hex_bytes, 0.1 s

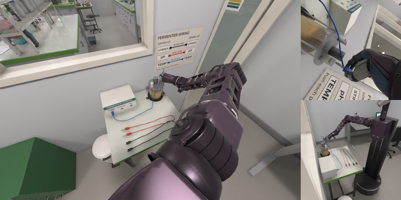R 95 467 618, -19 20 96, -98 -6 -19, 9, tips 13 27 104, 20 48 106, 5 49 105, -9 36 47, -18 35 43. Base. Head -48 51. Camera 703, 0 77 63, 100 0 0

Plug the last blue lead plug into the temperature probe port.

8077FF7FA800800800FFF800800800800800800800800800800800800800800800800800800800800
